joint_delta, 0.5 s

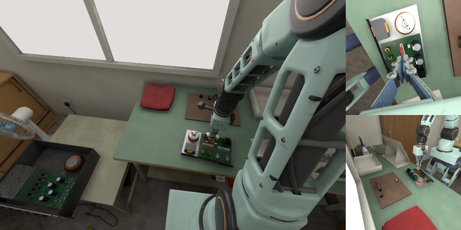R joints 0 16 0 135 0 29 99, 361 2 106, 0 0 -100, 99 -15 0, 0. Torso joints 366. Base. Camera -5 143 696, 62 7 -78, 11 -99 0

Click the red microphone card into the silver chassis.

R498554498507502437498499 B500500500
